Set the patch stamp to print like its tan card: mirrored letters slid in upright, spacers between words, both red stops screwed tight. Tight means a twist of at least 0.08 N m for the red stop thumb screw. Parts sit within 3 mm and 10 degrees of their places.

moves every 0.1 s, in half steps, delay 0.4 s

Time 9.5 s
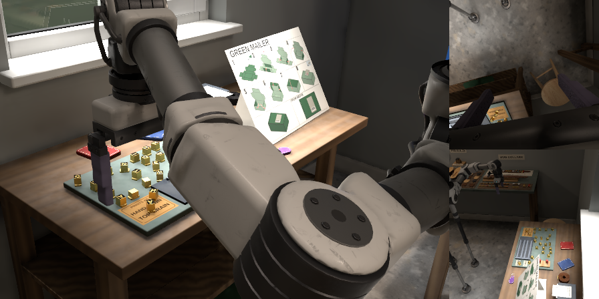C526 R474586397499600500432500427110e517557322

hold
B504499500
B514496500
B527492500
B540489500
B550486500
B557484500
B559483501
B559483501
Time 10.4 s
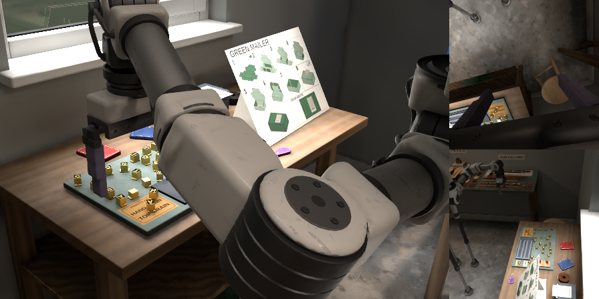C526 R469586406499600500432500427110e511557331

B555484500
B547487500
B537490500
B525493500
B511496500
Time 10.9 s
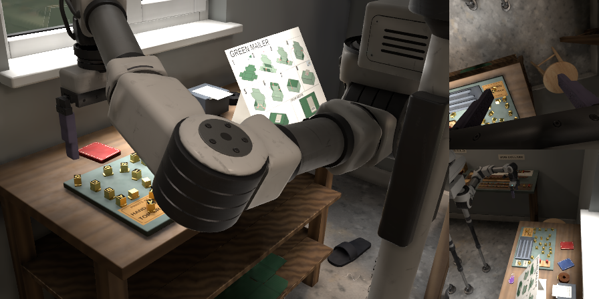C526 R454586431499600500432500427110e498557353

hold
hold
hold
hold
hold
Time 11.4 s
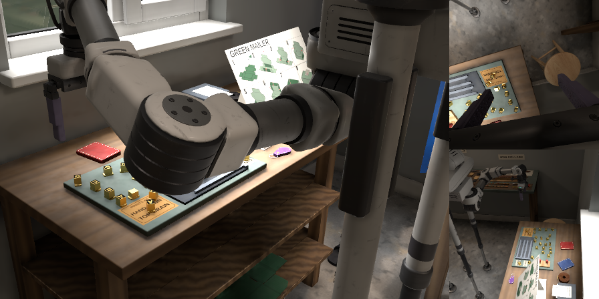C526 R446586444500600500432499427110e488557369

hold
hold
R501514531500488500460e493470512
R504530563499472498460e486436529
R506544596499458498460e467436552
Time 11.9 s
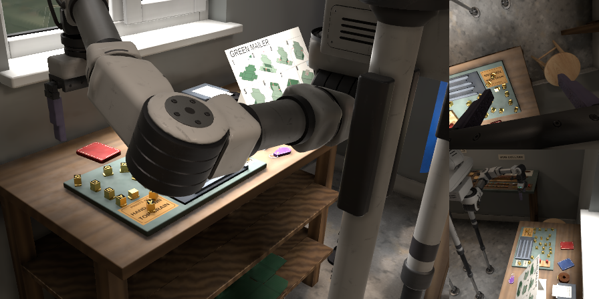C526 R446586443499600500432500427110e489557369

R506554617500448500500e445466575
R507560629500444500460
R508562631500444500460
R506560632501444502460
R506560632501442502465
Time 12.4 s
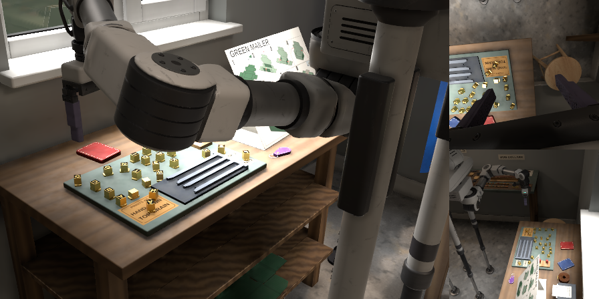C526 R447593459500600499451500413095e485547375

R506560632501442502500
R508562631502444499500
R508562631502444499500
R506562632501442502500
R506560632501442502500
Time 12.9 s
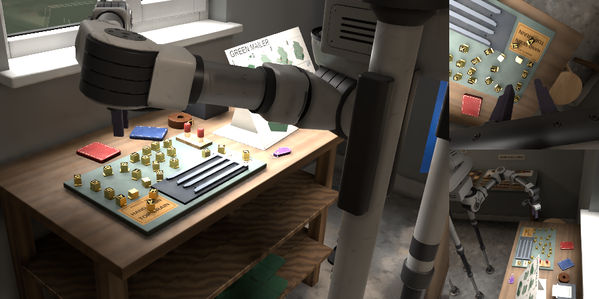C526 R449609494500600499502499400029e468547402

R508558631501444502500
R508546631501444502500
R507532627501446502500
R506518603501456502500
R505506572502468501500
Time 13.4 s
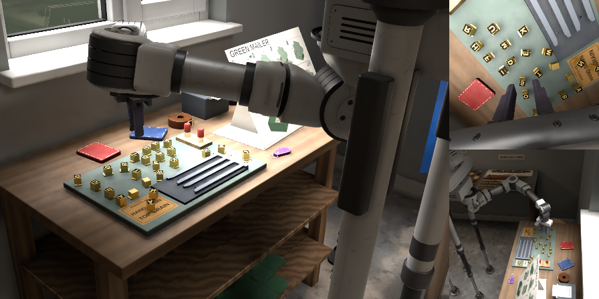C526 R450627532500600499556499417028e461556443

R500500535502484501500
R499500511
R501502502500500500500
hold
R500500500
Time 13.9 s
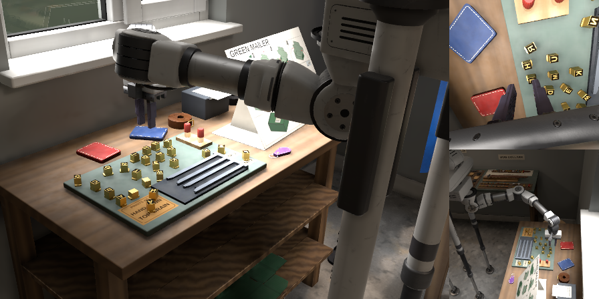C526 R452631555500600500581500441028e466560466

R502504499
R518532499
R534562500501498502500
R527568500
R511556501
R502538499
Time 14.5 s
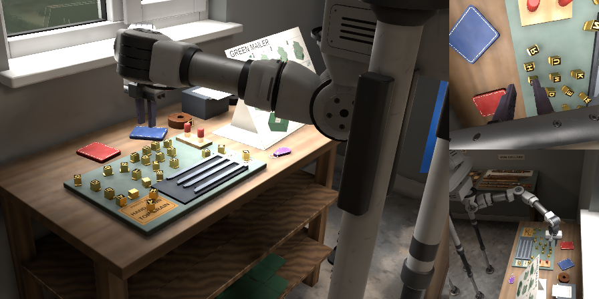C526 R452631555500600500581500442028e466561467

R500520500
hold
hold
R498500501
hold
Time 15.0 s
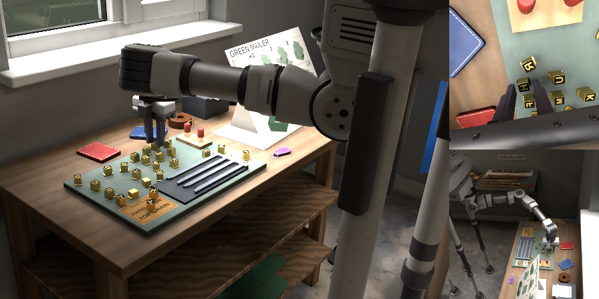C526 R457646555499600500582501442028e466568468

R500500500502500499472
hold
R499500498500500500500
hold
R500500500
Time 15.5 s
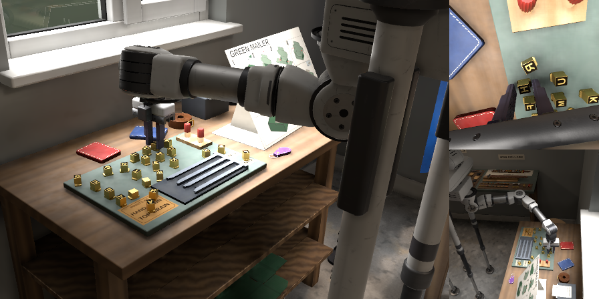C526 R457647556499600500582501442028e466568468

hold
R501496498
R504474484
R508454464500502500500
R520458427500504500500
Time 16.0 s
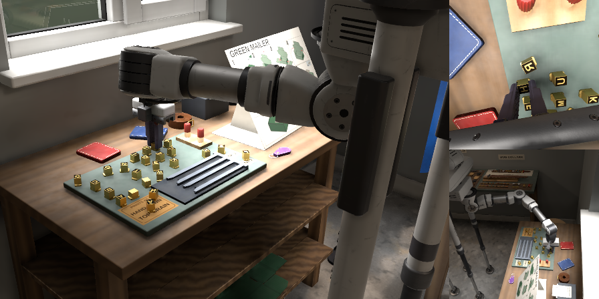C526 R457647555499600501582501442017e466568467

R531476395499506498500
R534492377499506498500
R536498375499506498500
R536500375498506499500
R535502379498506499500
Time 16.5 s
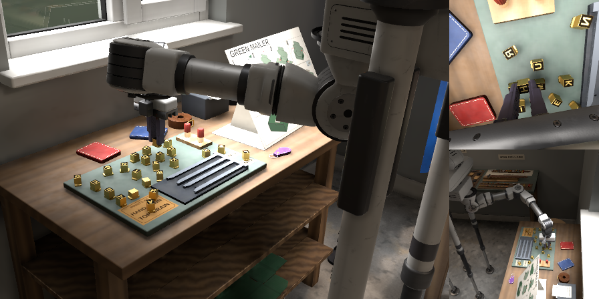C526 R460640544499600501580502441017e463562458

R528502404499504498500
R520504434499504498500
R511522466
R503538489
R500534500
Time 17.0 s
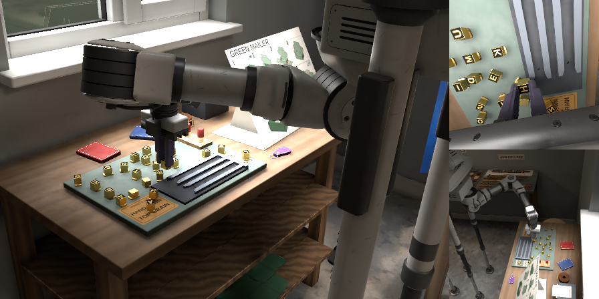C526 R469639510499600501577501436017e461555423

R501520502
R500508500
hold
hold
R510502512
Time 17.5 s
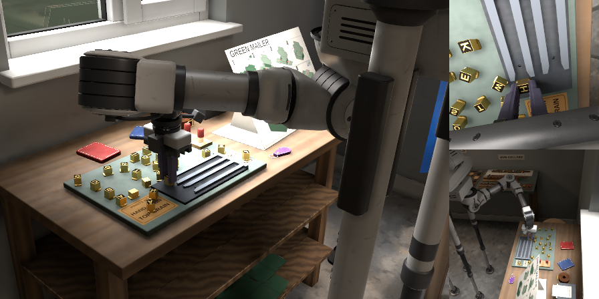C526 R471646505500600500576500435017e462558420

R519502521
R525500528
R523500527
R513500517
R506500505
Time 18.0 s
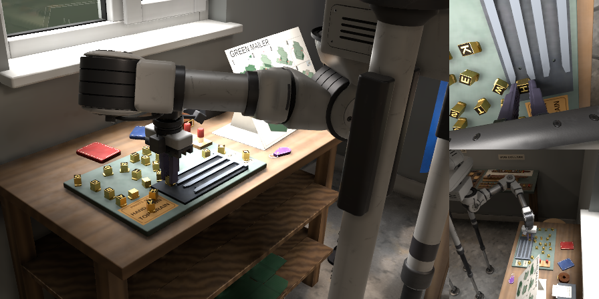C526 R472646507500600500576501435017e461558421

hold
hold
R500500500500500500511
hold
hold
hold
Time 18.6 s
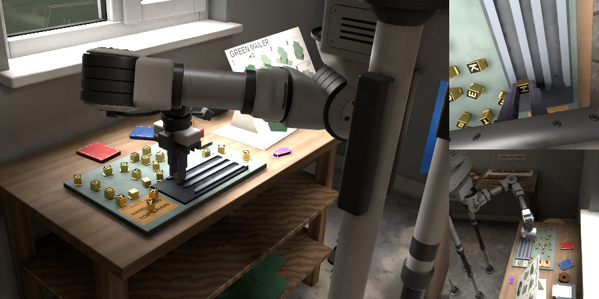C526 R476646511500600500576500435017e461559426

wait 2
R499496498500498500500
R494474487500488500500
R487456470500470500500
R475462438500440500500e514476429
R465480410500414500500e523482401
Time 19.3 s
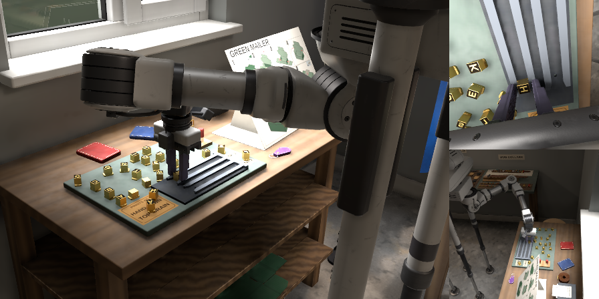C526 R476646511500600500576500435028e461559426

R459492397500400500500e531486393
R460500401500402500500
R468512422500422500500
R478520446500446500500
R489516472498472501500
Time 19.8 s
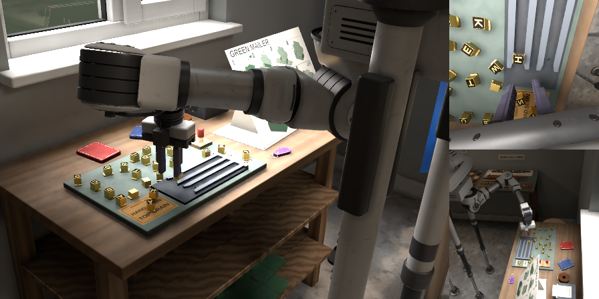C526 R470638496499600501598501481028e466553406

R497506490498490501500
hold
hold
R500500500500478500500
R500500500500450500500
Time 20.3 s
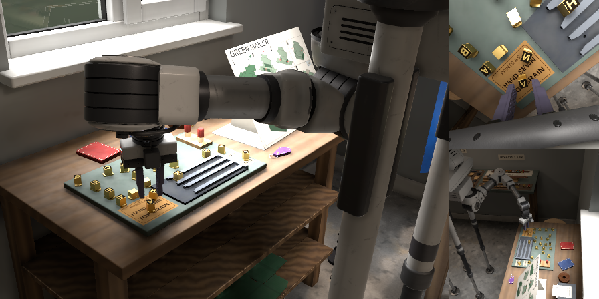C526 R464641480499600501594500533028e470553395

R500500500500424500500
R501500502500406500500
R501500502500396500500
R502500499500394500500
R502500499500396500500
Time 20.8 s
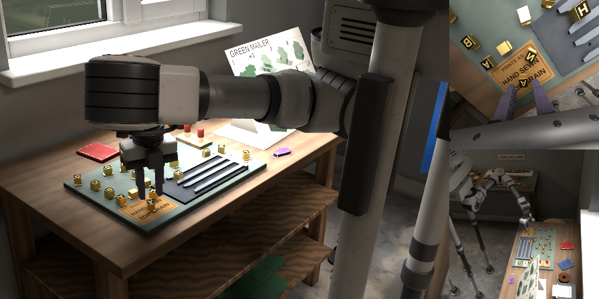C526 R464641480499600500587501550028e470552395

R502500499500400500500e500508494
R500500500500418500500
R500500500500442500500
R500500500500470500500
hold
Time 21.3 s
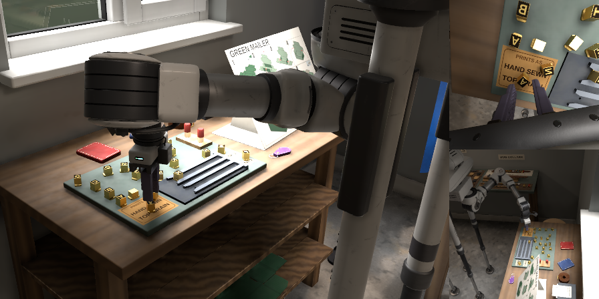C526 R464641480499600500512500599028e470552395

hold
R500518500500500500500
R500534500500498500500
R500532500
R500518500
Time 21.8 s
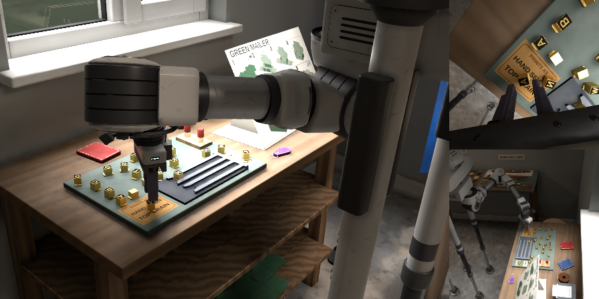C526 R464641480499600500467499594028e470553395

R502508499
hold
hold
hold
R500500500500500500472
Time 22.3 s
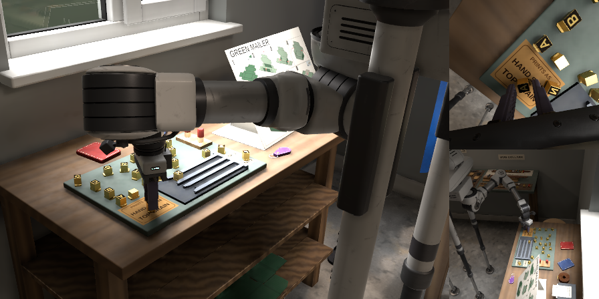C526 R464647480499600500466500594028e469556396

hold
hold
hold
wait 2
R501486502500506500500
R502462506500518500500
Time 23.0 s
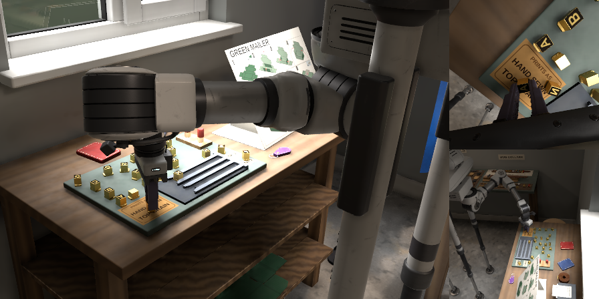C526 R464647480499600500466500594017e469556396

R504458513500542500500
R505478524500572500500
R507496529500592500500
R507500531500598500500
R508500533500598500500
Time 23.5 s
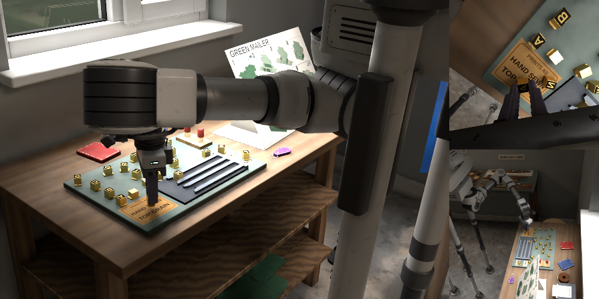C526 R465641482499600500481499598017e469553396

R508500533500598500500
R507500531500598500500
R509500531500598500500
R510500533500598500500
R507500531500598500500
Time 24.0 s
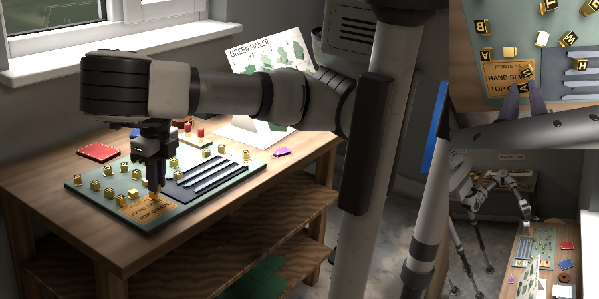C526 R466641489499600500557500582017e467553403

R507498531500598500500
R507498531500598500500
R509500529500592500500
R507500525500580500500
R504508520500560500500
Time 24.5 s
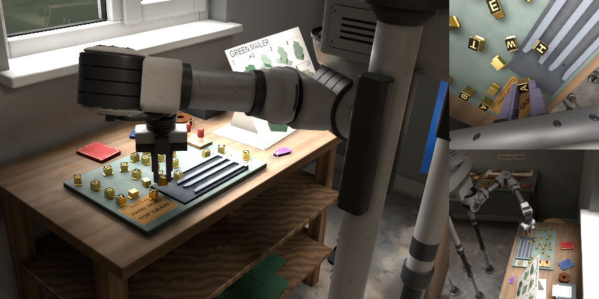C526 R469641499499600500600501496017e463554413

R503522511500536500500
R501528504500516500500
R501522502e498518499
R500512500
R500504500500500500500
